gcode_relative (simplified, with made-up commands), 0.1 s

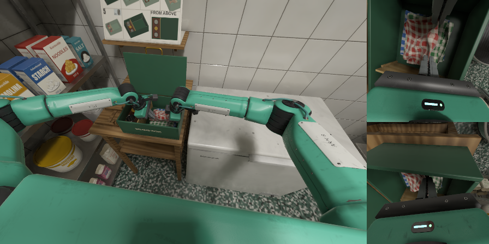R 589 153 81, 19 32 -93, -96 -15 -25, 3. L 588 252 83, 25 -28 -93, -97 -6 -24, 3. Base. Head 9 52. Camera 131 14 653, 61 9 -79, 15 -99 0

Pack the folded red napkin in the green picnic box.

T1 G91 G1 X-3.3 Y0.3 Z-2.9 A0.3 B1.3 C0.0 S5.4
T2 G91 G1 X-4.1 Y-0.8 Z-3.7 A-0.4 B1.3 C0.0 S4.8
